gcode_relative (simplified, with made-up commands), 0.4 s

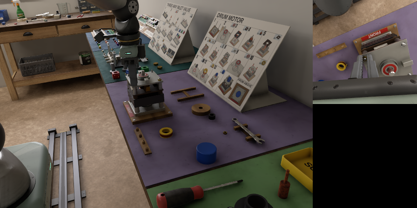R 439 183 137, 0 0 -100, 29 96 0, 9. Camera 300 -566 442, 24 86 -46, 95 -30 -7

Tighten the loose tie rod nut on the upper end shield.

G91 G1 X0.2 Y0.3 Z-0.1 A0.1 B0.1 C-50.0 S0.0
